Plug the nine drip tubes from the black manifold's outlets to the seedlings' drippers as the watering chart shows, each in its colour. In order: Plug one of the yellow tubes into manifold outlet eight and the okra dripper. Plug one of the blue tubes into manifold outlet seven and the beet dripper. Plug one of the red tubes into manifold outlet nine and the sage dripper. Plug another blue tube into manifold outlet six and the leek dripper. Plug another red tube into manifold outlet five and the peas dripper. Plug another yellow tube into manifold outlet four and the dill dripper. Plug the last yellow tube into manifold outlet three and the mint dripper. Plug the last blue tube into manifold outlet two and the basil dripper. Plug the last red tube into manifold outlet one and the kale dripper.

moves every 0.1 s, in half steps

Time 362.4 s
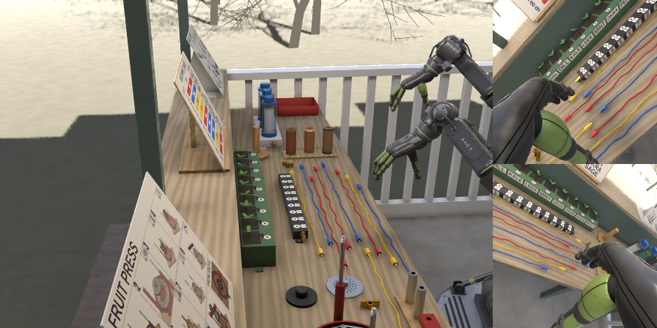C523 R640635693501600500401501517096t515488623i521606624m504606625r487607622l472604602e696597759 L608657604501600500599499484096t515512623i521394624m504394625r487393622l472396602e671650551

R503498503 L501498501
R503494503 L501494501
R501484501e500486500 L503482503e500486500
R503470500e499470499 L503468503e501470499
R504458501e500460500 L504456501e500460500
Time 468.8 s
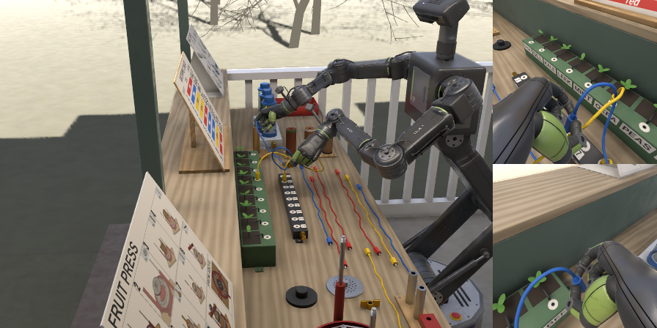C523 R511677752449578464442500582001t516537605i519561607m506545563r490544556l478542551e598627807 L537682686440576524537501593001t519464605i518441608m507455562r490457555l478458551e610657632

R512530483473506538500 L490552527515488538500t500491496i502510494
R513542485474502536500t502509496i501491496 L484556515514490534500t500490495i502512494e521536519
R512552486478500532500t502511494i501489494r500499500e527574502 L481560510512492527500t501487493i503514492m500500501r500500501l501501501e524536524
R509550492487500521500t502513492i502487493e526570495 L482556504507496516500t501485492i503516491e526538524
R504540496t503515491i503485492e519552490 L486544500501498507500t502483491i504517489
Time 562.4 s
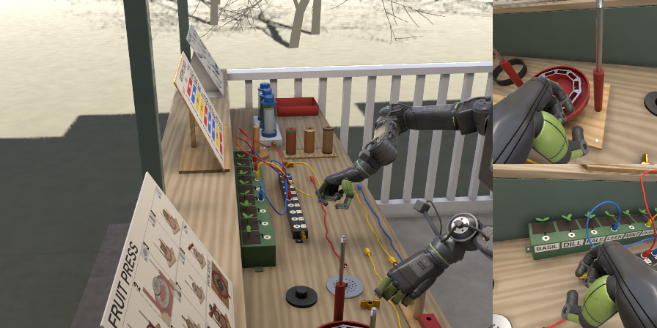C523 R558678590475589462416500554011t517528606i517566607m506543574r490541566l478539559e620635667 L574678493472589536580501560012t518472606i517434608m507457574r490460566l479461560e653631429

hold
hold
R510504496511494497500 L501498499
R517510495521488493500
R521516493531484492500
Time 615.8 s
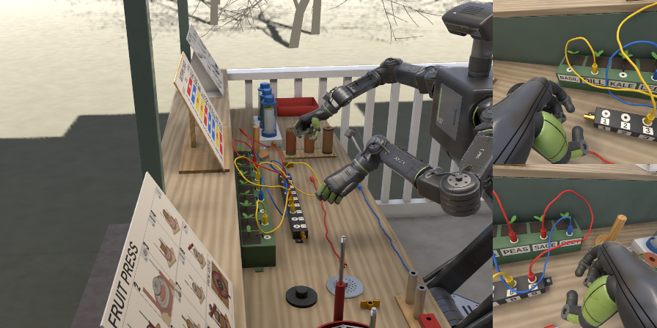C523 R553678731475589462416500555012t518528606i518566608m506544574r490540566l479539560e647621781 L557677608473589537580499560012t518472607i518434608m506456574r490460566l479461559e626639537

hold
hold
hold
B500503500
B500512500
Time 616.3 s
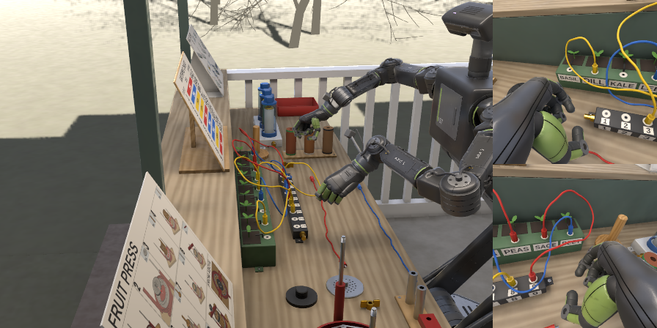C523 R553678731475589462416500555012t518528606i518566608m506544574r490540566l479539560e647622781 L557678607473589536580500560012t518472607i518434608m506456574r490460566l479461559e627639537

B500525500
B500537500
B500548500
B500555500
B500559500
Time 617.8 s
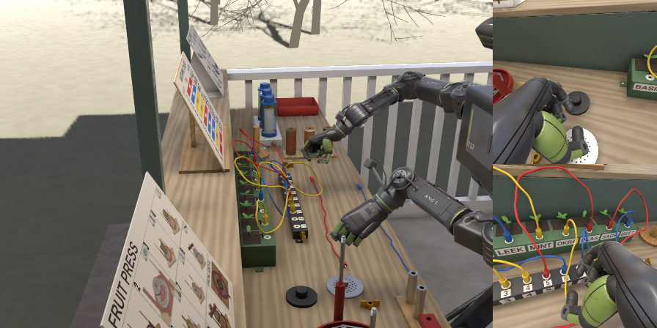C523 R556678675475589462416500555012t518528606i518566608m506544574r490540566l479539560e650621724 L560678551473589536580500560012t518472607i518434608m506456574r490460566l479461559e629639480

hold
hold
hold
hold
hold
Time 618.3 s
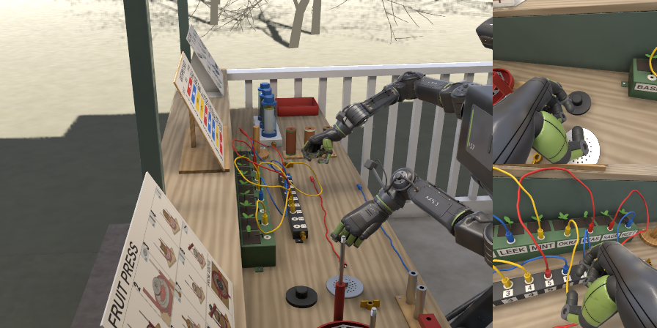C523 R556678673475589462416500555012t518528606i518566608m506544574r490540566l479539560e650622724 L560678550473589537580499560012t518472607i518434608m506456574r490460566l479461559e629639480

hold
R513504504511494497500 L514504500490506496500
R527512510523488495500 L528512503479512493500
R539518515531484492500 L540520506469516491500
R546524519537480489500 L548526506463520488500
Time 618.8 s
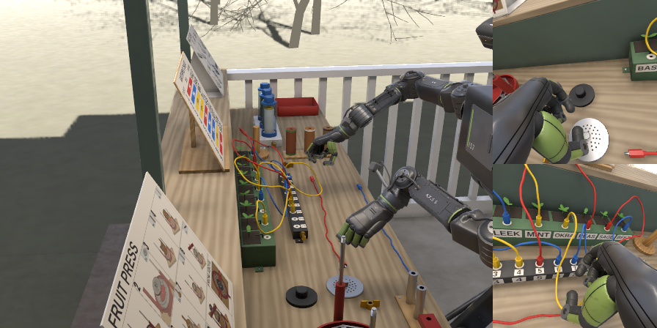C523 R562681677482596477411495546012t518528606i518566608m506544574r490540566l479539560e652621724 L567682551482596522586504551012t518472607i518434608m506456574r490460566l479461559e627639481

R549526522538478488500 L551526509462522487500
R549528522540478489500 L551526509462522487500
R548528521540480489500 L551528509462522487500e471498528
R549528519541480488500 L551530506459522487500
R549528519541478488500 L552528508459522487500
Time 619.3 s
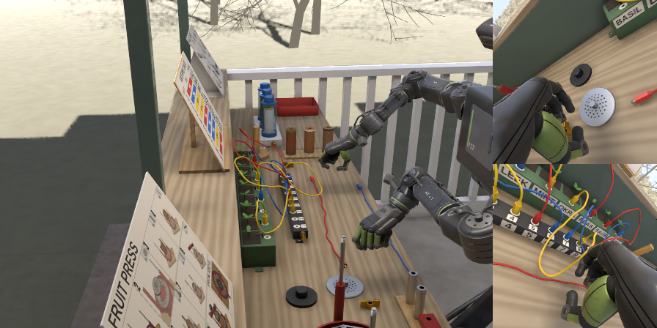C523 R576690685494599512403492523012t518528606i518566608m506544574r490540566l479539560e655621725 L581690552495599488595508529012t518472607i518434608m506456574r490460566l479461559e620640488

R551528521540478489500 L552528508462522487500
R551530521540478489500 L552530508462522487500
R552530519541480488500 L554532509459520487500e468510550
R552532519543482489500 L556532512459518487500e451482570
R553534518541484491500 L559534512461516488500e431440595
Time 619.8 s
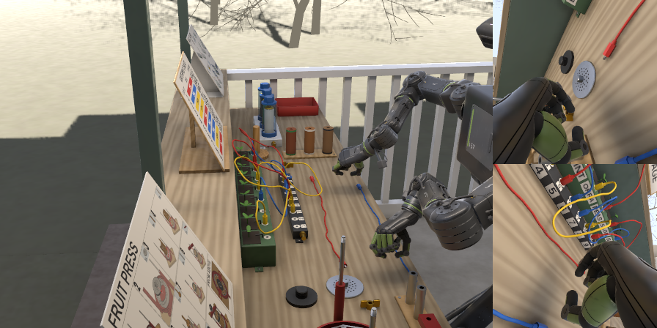C523 R590698692498588548400497502012t518528606i518566608m506544574r490540566l479539560e656622725 L596698554501588452600503508012t518472607i518434608m506456574r490460566l479461559e611640502

R559536518541490494500 L565536510459512489500e424420635
R563536517544494496500 L566534505456506492500e441436660
R556530512538496499500 L555526502462502495500e469466644
R542522506528498500500 L544518502473500498500e490488607
R524512502516500499500 L525510500486498500500e499498562
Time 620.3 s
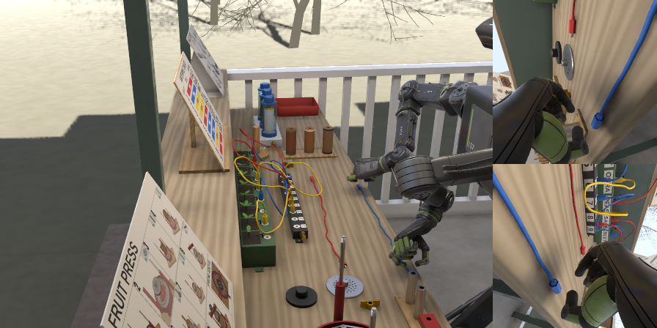C523 R604706697497568574400500496012t518528606i518566608m506544574r490540566l479539560e652630723 L610705554501568426600501502012t518472607i518434608m506456574r490460566l479461559e599628538

L510504499
hold
hold
R500508506 L503512500501498499500
R498520513 L503524500500496497500
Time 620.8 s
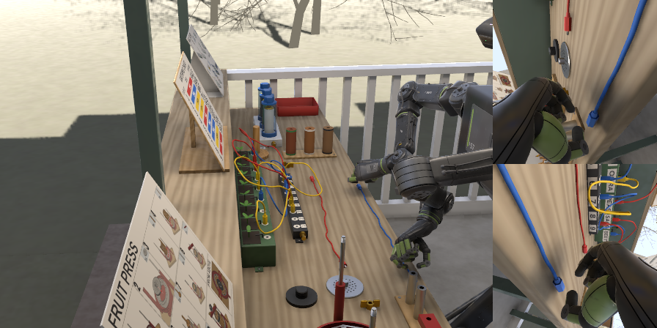C523 R604707697497567574400500496012t518528606i518566608m506544574r490540566l479539560e652631723 L610706554503567426600500503012t518472607i518434608m506456574r490460566l479461559e599629540

R498530516501498501500 L501532499499496499500e506532497
R500532514 L500534497500496500500e507534496
R501528507499498501500 L501528496e507530493
R501522501 L503522497e507526493
R500514500 L501516499
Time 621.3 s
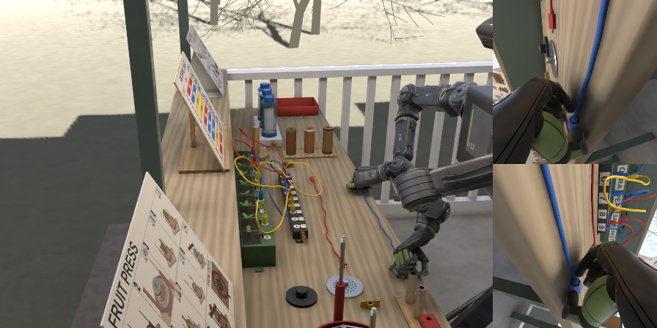C523 R603715701496567574400499495012t517528606i518566607m506544574r490540566l479539560e651634722 L610714554505567426600500506012t517472606i517434607m506456574r490460566l479461559e601637539

R501510499 L501512499
R501510499t501504501i500496501 L501512499t501495501i500504501
Lt501496501
hold
Rt502503500i501495500 Lt502498500i501504501
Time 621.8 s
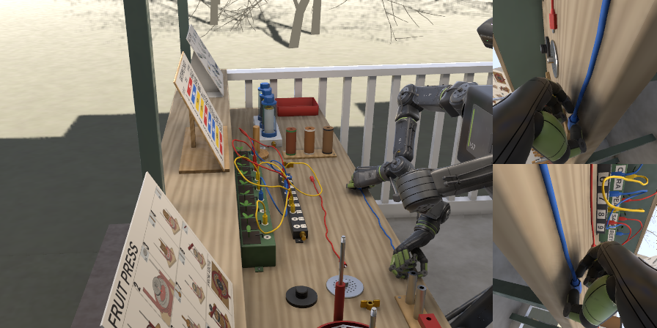C523 R603715700495567574400498495008t516531606i518564608m506544574r490540566l479539560e651634722 L610715554504567426600501506008t516469606i518435607m506456574r490460566l479461559e601637539

Lt502498500i501504501
Ri501495500
Rt501497500 Lt501503500i500505500
hold
Rt501497501
